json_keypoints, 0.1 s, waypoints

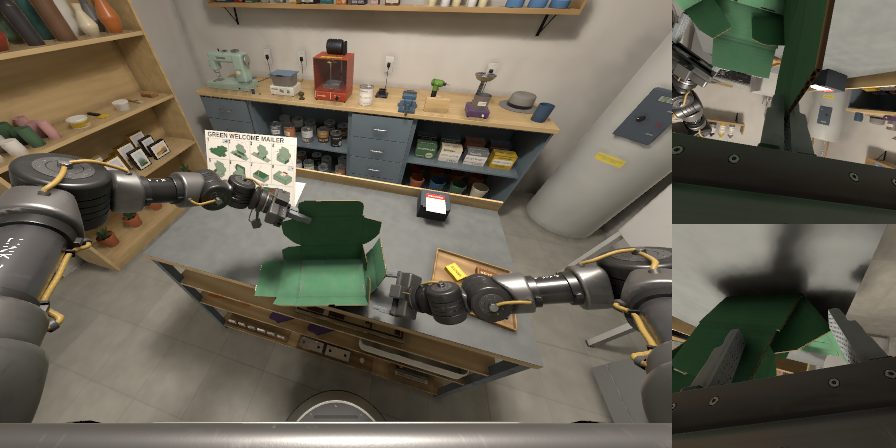R 444 -137 70, 48 52 -70, -88 27 -40, 89. L 620 90 203, 1 -86 -51, 100 2 0, 3. Base. Head 0 47. Camera 129 0 702, 68 0 -73, 0 -100 0
{"right": {"points": [385.9, -199.6, 154.8, 491.2, -151.4, 92.0, 396.0, -122.1, 48.8]}, "left": {"points": [618.6, 192.9, 264.5, 631.5, 90.1, 202.9, 608.6, 89.7, 202.9]}, "base": [0.0, 0.0, 0.000], "head": [0.000, 0.820]}

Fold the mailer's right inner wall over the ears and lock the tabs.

{"right": {"points": [368.1, -168.9, 148.1, 481.9, -128.3, 92.2, 385.4, -95.2, 38.6]}, "left": {"points": [617.0, 190.7, 262.9, 629.9, 88.2, 200.9, 609.9, 87.7, 200.9]}, "base": [0.3, 0.0, 0.001], "head": [-0.008, 0.809]}
